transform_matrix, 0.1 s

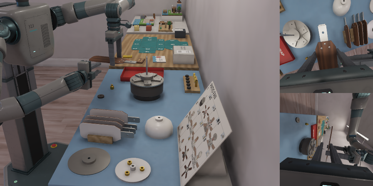R 477 -21 277, -4 99 -10, -1 10 100, 28. L 532 78 289, 0 0 -100, 4 -100 0, 84. Base. Camera 1147 -1209 771, -32 85 -43, 94 35 -1
right matrix: -0.999 -0.005 -0.044 0.477 -0.044 0.096 0.994 -0.021 -0.001 0.995 -0.096 0.277; gripper: 0.028
left matrix: 0.999 0.035 0.003 0.532 0.035 -0.999 0.005 0.078 0.003 -0.004 -1.000 0.289; gripper: 0.084
base: 0.000 0.000 0.000

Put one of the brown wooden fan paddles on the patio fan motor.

right matrix: -0.997 -0.028 -0.073 0.498 -0.078 0.454 0.887 -0.074 0.008 0.890 -0.455 0.238
left matrix: 0.999 -0.043 0.001 0.539 -0.043 -0.999 -0.003 0.097 0.001 0.003 -1.000 0.292; gripper: 0.074
